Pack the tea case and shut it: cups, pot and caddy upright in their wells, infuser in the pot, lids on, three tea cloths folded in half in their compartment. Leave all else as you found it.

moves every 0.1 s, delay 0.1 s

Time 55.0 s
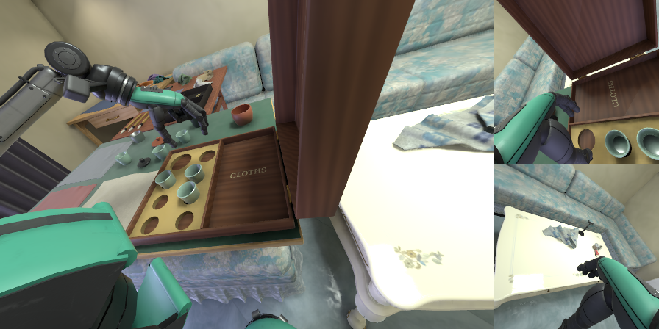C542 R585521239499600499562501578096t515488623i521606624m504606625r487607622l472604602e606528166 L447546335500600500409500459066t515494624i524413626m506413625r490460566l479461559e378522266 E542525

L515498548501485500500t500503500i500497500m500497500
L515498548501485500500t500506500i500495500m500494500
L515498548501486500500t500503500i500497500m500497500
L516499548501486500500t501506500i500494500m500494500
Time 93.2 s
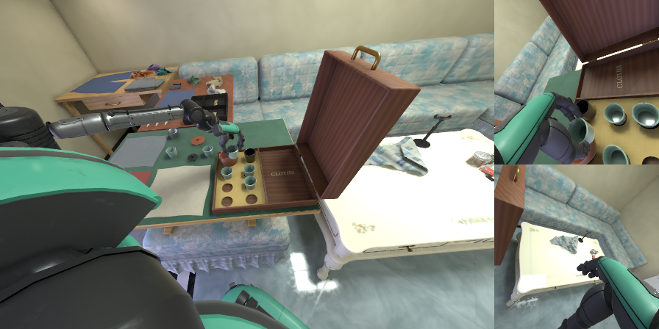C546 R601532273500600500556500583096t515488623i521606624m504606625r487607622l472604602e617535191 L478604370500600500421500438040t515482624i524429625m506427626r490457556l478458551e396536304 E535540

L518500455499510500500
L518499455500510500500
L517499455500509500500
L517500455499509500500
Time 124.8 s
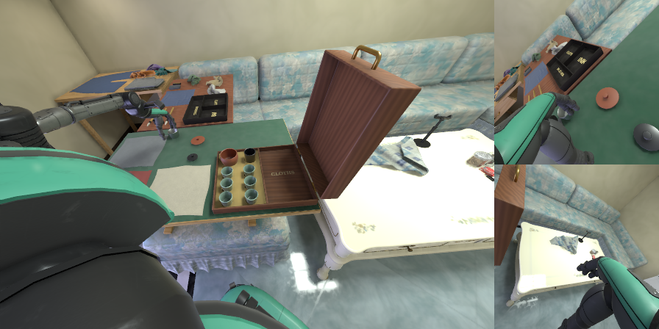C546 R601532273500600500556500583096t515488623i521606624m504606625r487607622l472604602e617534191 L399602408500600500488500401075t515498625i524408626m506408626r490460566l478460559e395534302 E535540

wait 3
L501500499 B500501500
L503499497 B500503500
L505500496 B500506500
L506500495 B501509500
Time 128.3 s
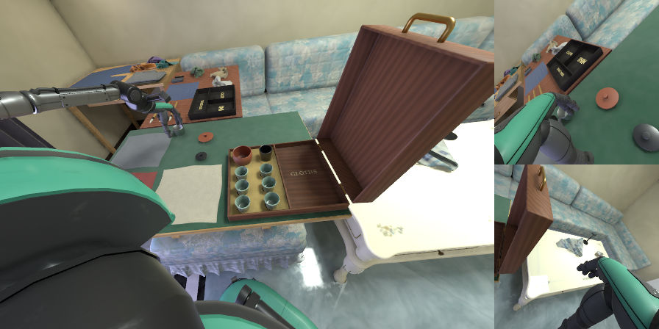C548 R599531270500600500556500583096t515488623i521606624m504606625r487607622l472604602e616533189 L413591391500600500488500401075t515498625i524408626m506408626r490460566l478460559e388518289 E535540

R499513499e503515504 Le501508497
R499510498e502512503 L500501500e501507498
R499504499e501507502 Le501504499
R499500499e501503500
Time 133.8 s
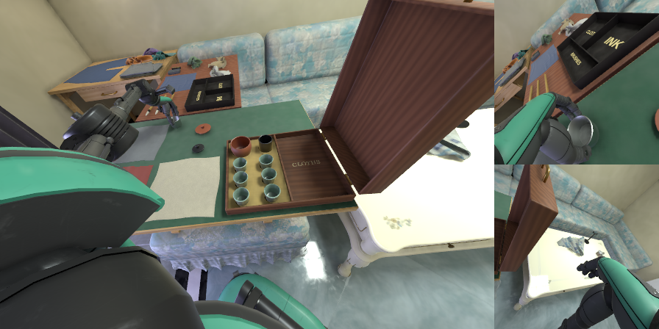C549 R597529267500600500556500583096t515488623i521606624m504606625r487607622l472604602e616533188 L395605422500600500506500400051t515489625i524423626m506422626r490460561l479460555e417547318 E535540

Lr500499497l500499498
hold
L500499500
L500494500r500499498l500499498
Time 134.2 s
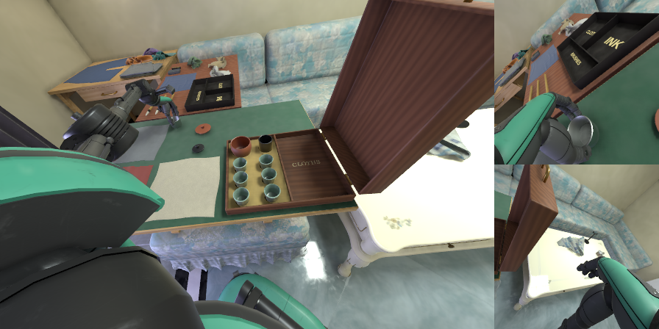C549 R597529267500600500556500583096t515488623i521606624m504606625r487607622l472604602e616533188 L395605422500600500506500400051t515489625i524423626m506422626r490459558l478459553e417547317 E535540

L500487500
L500479500
L500473500r500498499
L501469498
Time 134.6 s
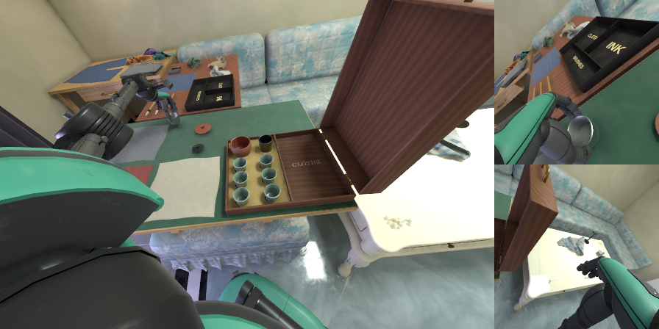C549 R597529267500600500556500583096t515488623i521606624m504606625r487607622l472604602e616533188 L395598423500600500506500400051t515489625i524423626m506422626r490459556l478458551e415546317 E535540

L505468497
L514473490500504500500
L524480483500508500500
L532489476499510500500
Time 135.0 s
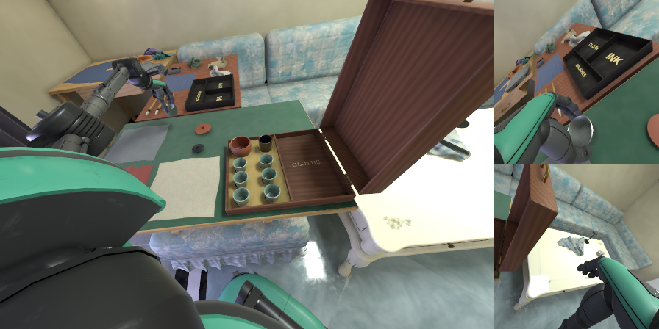C550 R597529267500600500556500583096t515488623i521606624m504606625r487607622l472604602e616533188 L398587421500600501504501400051t515489625i524423626m506422626r490457556l478458551e408543313 E535540

L536496473499511499500
L538500472499511499500
L539501472499511499500
L539501473499512499500
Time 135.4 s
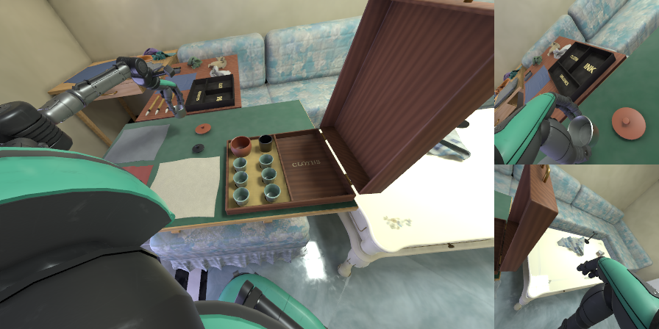C549 R597529267500600500556500583096t515488623i521606624m504606625r487607622l472604602e616533188 L415584409499600500487500401051t515489625i524423626m506422626r490457556l478458551e396535303 E535540

L538500473500512499500
L538500473500511499500e492486488
L538500473499511499500e494491490
L538499473499512499500e496495494
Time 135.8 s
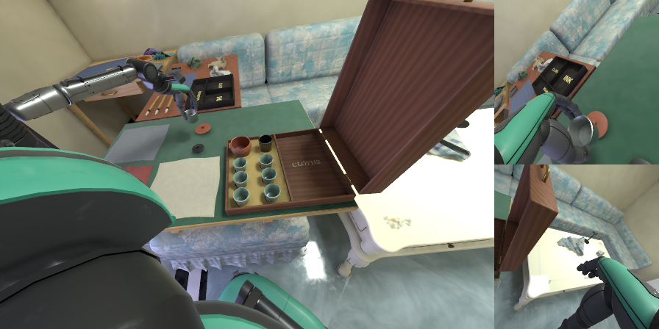C549 R597528267500600500556500583096t515488623i521606624m504606625r487607622l472604602e616533188 L431585397499600500471500404051t515489625i524423626m506422626r490457556l478458551e392527297 E535540

L538499473500512499500
L538499473500511499500
L537500473499511500500
L537499474499511500500
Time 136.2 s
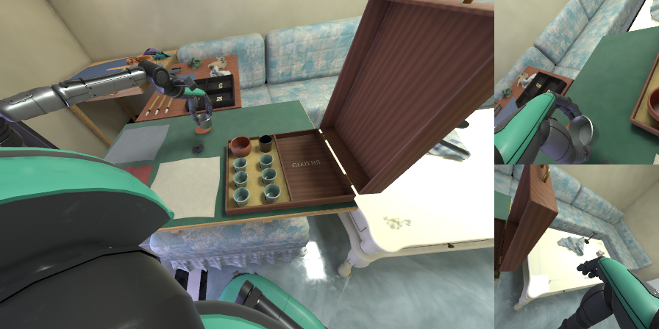C549 R597529267500600500556500583096t515488623i521606624m504606625r487607622l472604602e616533188 L448585386500600500455500411051t515489625i524423626m506422626r490457556l478458551e390525295 E535540

L538500474500511499500
L538500473500511499500
L537499473500511500500
L536499474499511500500
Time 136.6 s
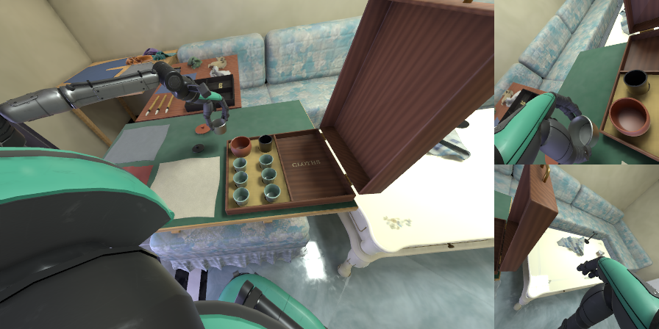C549 R597529267500600500556500583096t515488623i521606624m504606625r487607622l472604602e616533188 L464585375500600500441500419051t515489625i524423626m506422626r490457556l478458551e391525295 E535540

L534500476499510499500
L529501479500509499500
L523502484500508500500
L515505489
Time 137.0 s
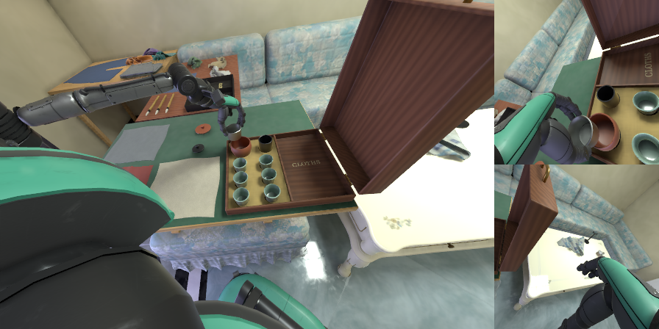C549 R597529267500600500556500583096t515488623i521606624m504606625r487607622l472604602e616533188 L477585365500600500430500428051t515489625i524423626m506422626r490457556l478458551e392528298 E535540

L507508495
L502506498
L501502499500501499500
L500500500
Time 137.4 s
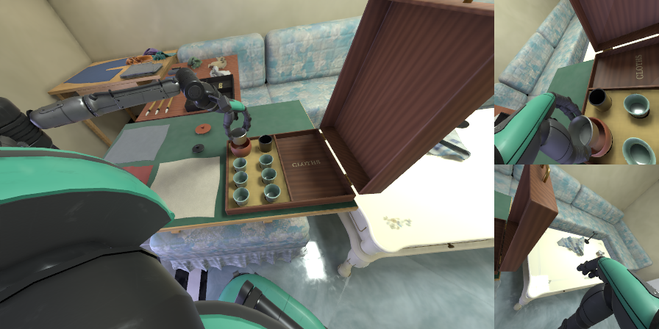C549 R597529267500600500556500583096t515488623i521606624m504606625r487607622l472604602e616533188 L481588363500600499428499430051t515489625i524423626m506422626r490457556l478458551e393531300 E535540

L499500500500500500500
hold
L500505500
L500510501
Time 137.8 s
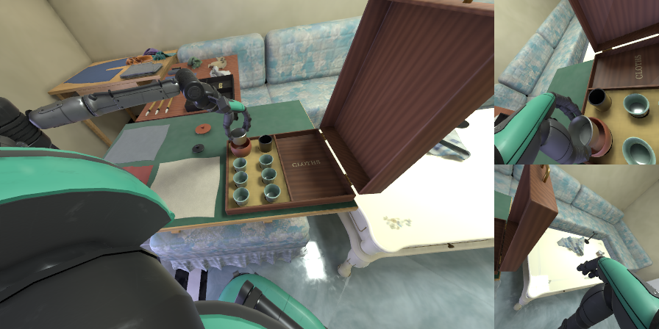C549 R597529267500600500556500583096t515488623i521606624m504606625r487607622l472604602e616533188 L480588363500600500428500431051t515489625i524423626m506422626r490457556l478458551e393530300 E535540

L500512501
L499511501
L500509500
L500508500
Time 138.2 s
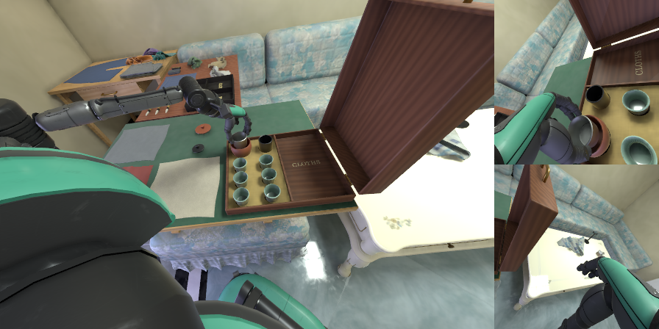C549 R597529267500600500556500583096t515488623i521606624m504606625r487607622l472604602e616533188 L480593363500600499428500431051t515489625i524423626m506422626r490457556l478458551e394532300 E535540

L500508500
L500508500
L500505499
hold
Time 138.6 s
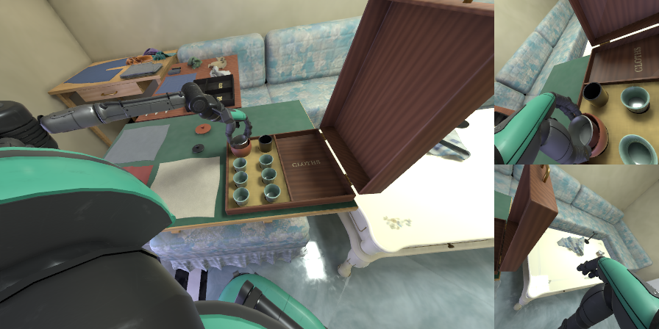C549 R597529267500600500556500583096t515488623i521606624m504606625r487607622l472604602e616533188 L480597363500600499428500431051t515489625i524423626m506422626r490457556l478458551e394533301 E535540

hold
L500499500
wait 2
Lt500494500i500503500m500504499
Lt500501500i500501500m500501500
Li500499500m500499500
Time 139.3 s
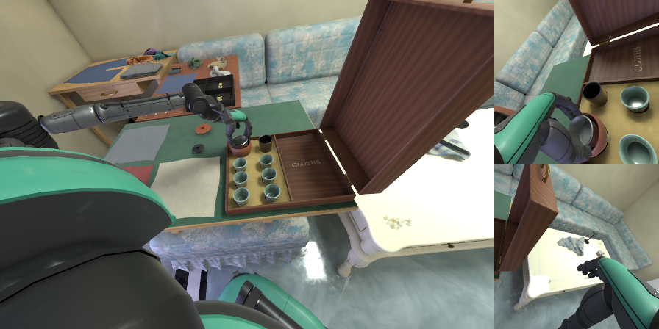C549 R597529267500600500556500583096t515488623i521606624m504606625r487607622l472604602e616533188 L480597363500600500428500431051t515489625i524423626m506422626r490457556l478458551e394533300 E535540

hold
Lt500499500i500498500m500499500
Lt500501500i500498500m500498500
Lt500505500i500493500m500493500r500501501l500501501
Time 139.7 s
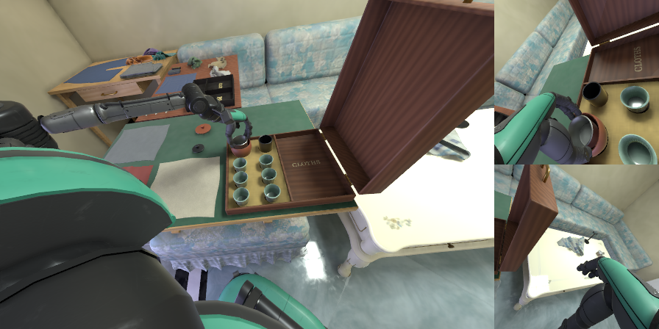C549 R597529267500600500556500583096t515488623i521606624m504606625r487607622l472604602e616533188 L480597363500600500428500431055t515491625i524421626m506420626r490457556l478458551e394533301 E535540

Lr500501502
Lt500502500r500501505l501502505
Lt500498500m500499500r500501504l501501503
Lr500501507l501501506
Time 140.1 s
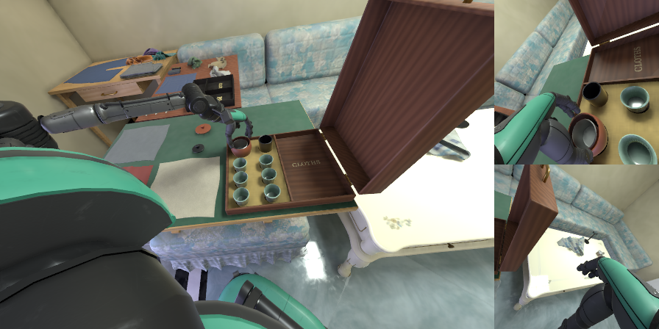C549 R597529267500600500556500583096t515488623i521606624m504606625r487607622l472604602e616533188 L480597363500600500428500431065t515495625i524415626m506414626r490458559l478460554e394533301 E535540

hold
Lr500501505l501501504
Lt500499500r500500502l500500502
Lr500500501l500500501
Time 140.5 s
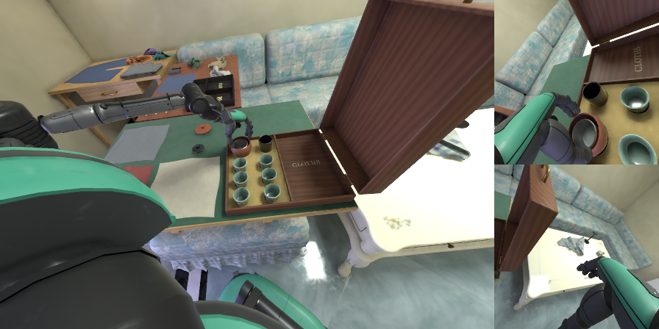C549 R597529267500600500556500583096t515488623i521606624m504606625r487607622l472604602e616533188 L480597363500600500428500431063t515492625i524415626m506414626r490460566l479461559e394533301 E535540

L500496500
L500491500
L497485502500499500500t500501500
L492482507500498500500
L484486514500495500500t500503500i500497500m500497500
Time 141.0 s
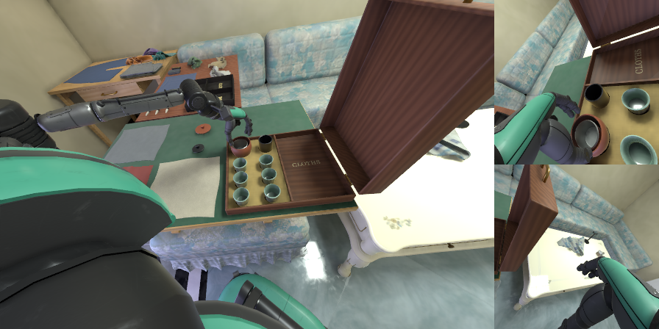C549 R597529267500600500556500583096t515488623i521606624m504606625r487607622l472604602e616533188 L480593364500600500428500430063t515492625i524415626m506414626r490460566l479461559e394531300 E535540

L475494523500492500500
L470499529500490500500t500504500i500495500m500495500
L467501531500489500500
L466501532500488500500t500505500i500495500m500496500
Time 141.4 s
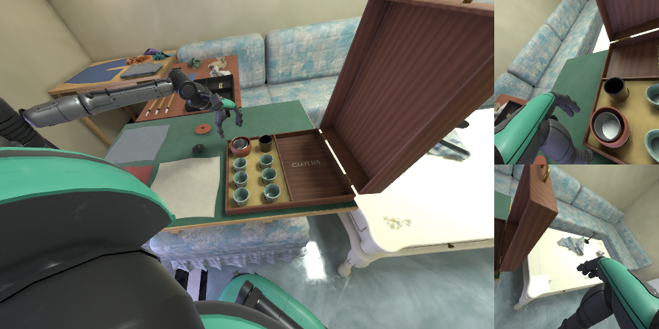C549 R597529267500600500556500583096t515488623i521606624m504606625r487607622l472604602e616533188 L472590371500600500435500424068t515494625i524412626m506412626r490460566l479461559e393529299 E535540

L465501532501488501500
L466502531501489501500t500505500i500496500m500496500
L466502531500489500500
L466502532500489500500t500504499i500496499m500495499
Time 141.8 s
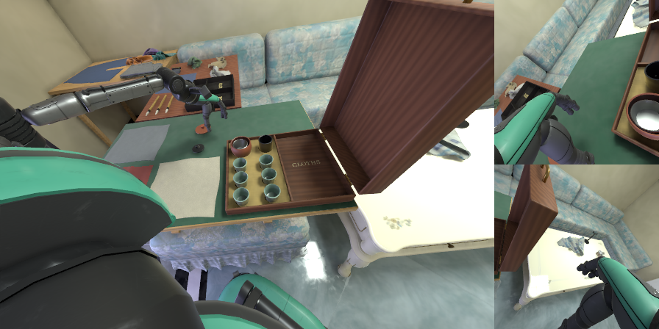C549 R597529267500600500556500583096t515488623i521606624m504606625r487607622l472604602e616533188 L456590386500600500450500413078t515500625i524406626m506407626r490460566l479461559e393530299 E535540

L466501532501489500500
L467503531501489501500t500505500i500495500m500495500
L469505529500489501500m500497500
L475510524500491500500
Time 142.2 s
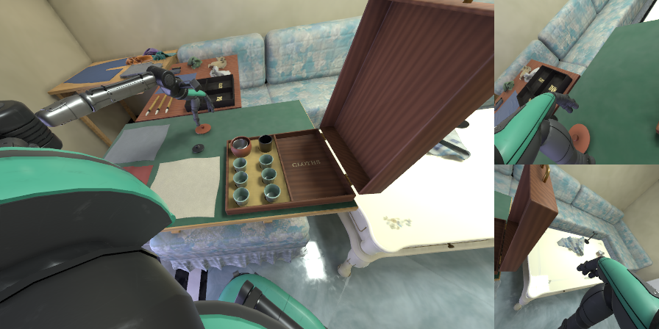C549 R597529267500600500556500583096t515488623i521606624m504606625r487607622l472604602e616533188 L443591398500600500463500407086t515504624i524403625m506402625r490460566l479461559e395534302 E535540

L484516517
L491518511
L495516506
L497510503501500501500
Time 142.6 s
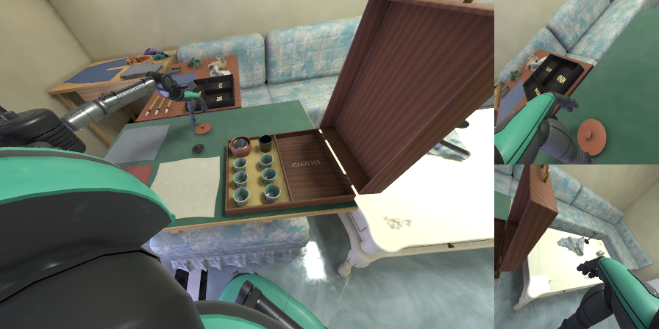C549 R597529267500600500556500583096t515488623i521606624m504606625r487607622l472604602e616533188 L433597408501600499472500404093t515507624i524399626m506400625r490460566l479461559e399540305 E535540

L499504501
hold
hold
L500504500t500495500i500504500m500506500
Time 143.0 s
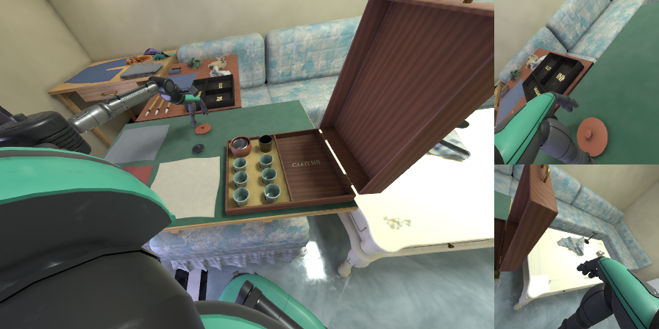C549 R597529267500600500556500583096t515488623i521606624m504606625r487607622l472604602e616533188 L432600409500600500472500404093t515507624i524400626m506400625r490460566l479461559e399541306 E535540

L499507500t500490500i500510500m500511500
L499509499t500489500i500510500m500512500
L499508499t500490499i500509499m500512500
L500507500t500490500i500509500m500512500
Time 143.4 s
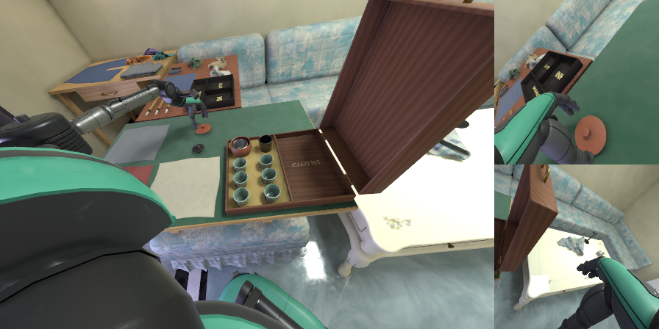C549 R597529267500600500556500583096t515488623i521606624m504606625r487607622l472604602e616533188 L432602408500600500472500404074t515498625i524409626m506410625r490460566l479461559e400542306 E535540

L500506500t500489500i500510500m500512500
L501507500t500489500i500512500m500505500
L501507500t500490500i500511500m500505500
L500507500t500492500i500505500m500505500
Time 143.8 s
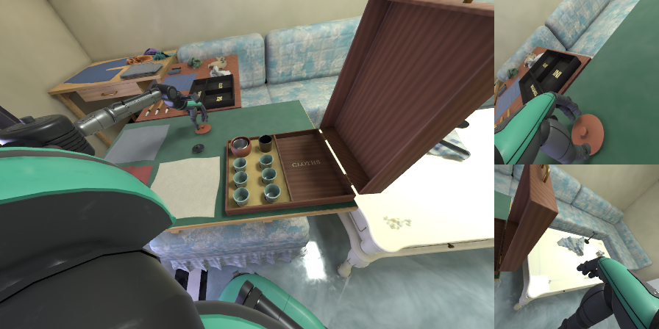C549 R597529267500600500556500583096t515488623i521606624m504606625r487607622l472604602e616533188 L432606409500600500472500404047t515484625i524423626m506423625r490460566l479461559e400543306 E535540

L499506500t500497500i500504500
Lt500501500m500501500
Lt500497499i500505499m500502499
Lt500498500i500501500m500501500
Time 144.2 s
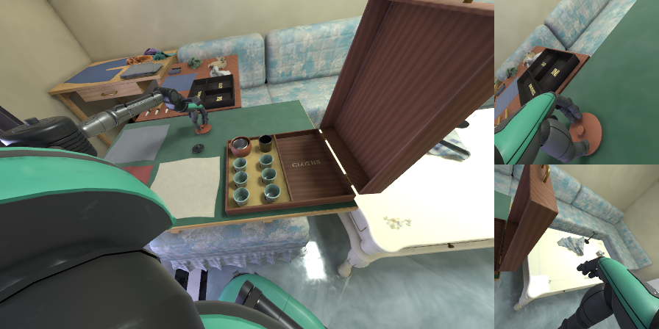C549 R597529267500600500556500583096t515488623i521606624m504606625r487607622l472604602e616533188 L432608409500600500472500404038t515480625i524428626m506427625r490460566l479461559e400544306 E535540

Lt500496500i500502500m500502500
Lt500493499i499503499m500504499r500500498l500500498
Lt500501500i500499500m500501500r500500501l501500500
Lt500499500i500502500m500502500r500500501l500500501
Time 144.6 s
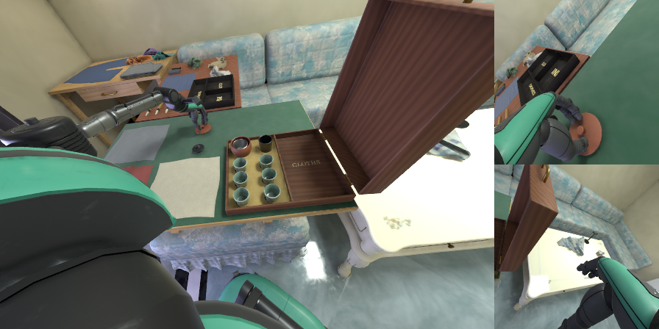C549 R597529267500600500556500583096t515488623i521606624m504606625r487607622l472604602e616533188 L432608409500600500472500404028t515474624i523432625m506430625r490459565l478461558e400544306 E535540

L500500500i500499500m500499500r500500501l500500501
L500501500t500493499i500503500m500502500r500500498l500500499
Lt500497500i500504500m500504500r499500500l501500500
Lt500496500
Li500504500m500504500r500500501l500500501
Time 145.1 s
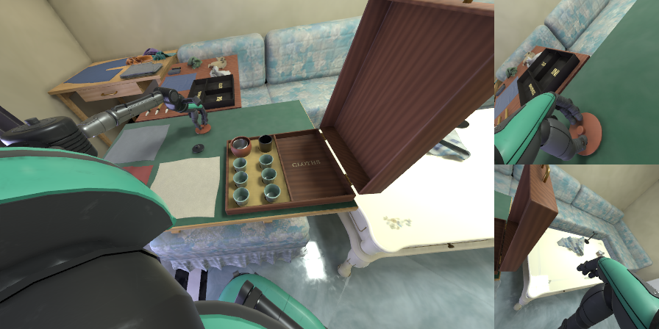C549 R597529267500600500556500583096t515488623i521606624m504606625r487607622l472604602e616533188 L432608409500600500472500404024t515471624i524433625m506432625r490460565l479461559e401544306 E535540

Lt500497500i500504500m500504500
Lt500497500i500504500m500504500
Lt500497500i500505500m500504500
Lt500497500i500505500m500504500
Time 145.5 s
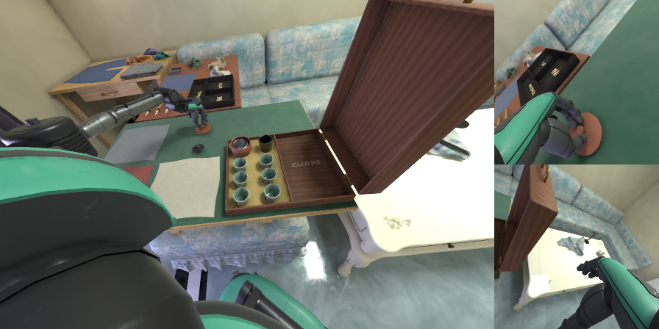C549 R597529267500600500556500583096t515488623i521606624m504606625r487607622l472604602e616533188 L432608409500600500472500404018t515470624i524437625m506436625r490460566l479461560e401544306 E535540

Lt500497500i500505500m500504500
Lt500496500i500505500m500504500
Lt500499500i500505500m500504500
Li500501500m500501500
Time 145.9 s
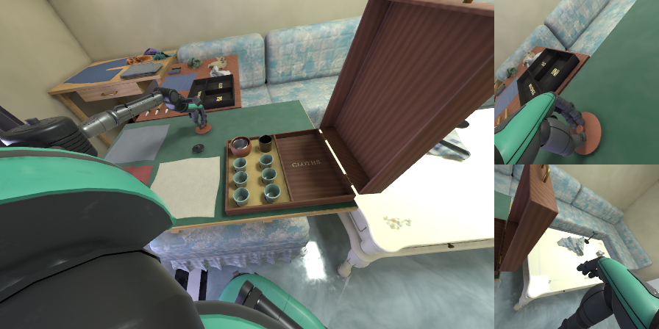C549 R597529267500600500556500583096t515488623i521606624m504606625r487607622l472604602e616533188 L432608409500600500472500404009t515467624i524443626m506441625r490460566l479461560e401544306 E535540

Lt500492497i499503498m500502498r500500499l500500499
Lt501485495i498505497m500505497r500500497l501500497
Lt502482494i498507497m499507497
Lt502484495m499507497r500500497
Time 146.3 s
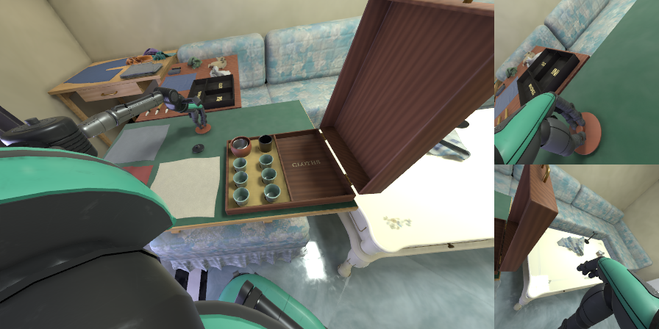C549 R597529267500600500556500583096t515488623i521606624m504606625r487607622l472604602e616533188 L432608409500600500472500404007t515465624i524444625m506442625r490460565l479461559e401544306 E535540

Lt502485495i499508497r500500497l501500497
hold
Li498508497r500500497
Lm500508496r500500497l500500498
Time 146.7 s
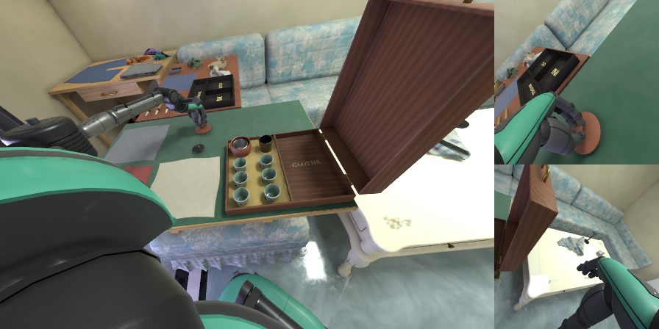C549 R597529267500600500556500583096t515488623i521606624m504606625r487607622l472604602e616533188 L432608409500600500472500404005t515464624i524445625m506442625r490460561l479461555e401544306 E535540

hold
hold
L500496499r500499498l500499498
L500492499
